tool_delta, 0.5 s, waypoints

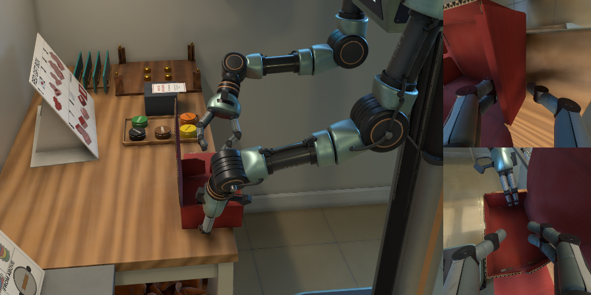R -17 705 1234, -22 62 -76, -97 -18 14, 34, tips 0 -26 146, 12 25 147, -12 25 147. L -43 801 1054, -25 86 45, -5 45 -89, 29, tips 0 24 145, 12 -22 146, -12 -22 146. Base. Camera 834, 0 50 87, 100 0 0

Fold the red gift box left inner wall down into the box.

R500500500500500500501t500500500i500500500m500500500 L502485461491515494500t500501500i500501499m500500500 B500500500
